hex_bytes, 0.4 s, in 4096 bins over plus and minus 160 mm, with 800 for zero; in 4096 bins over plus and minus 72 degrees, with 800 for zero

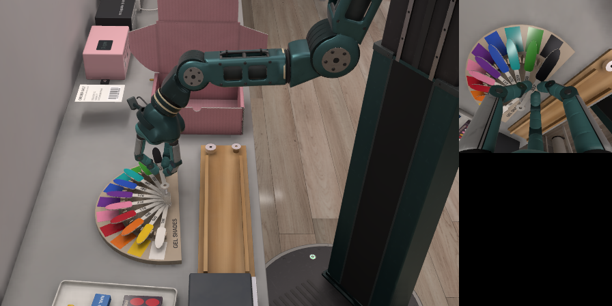R -121 820 940, 0 100 0, 97 0 25, 10, tips 0 -16 153, 10 6 152, -10 6 153. Base. Camera 897, 2 64 77, 100 -3 0

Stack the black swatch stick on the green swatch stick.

7F581A82980080080EFFF800800800800800800800800800800800800
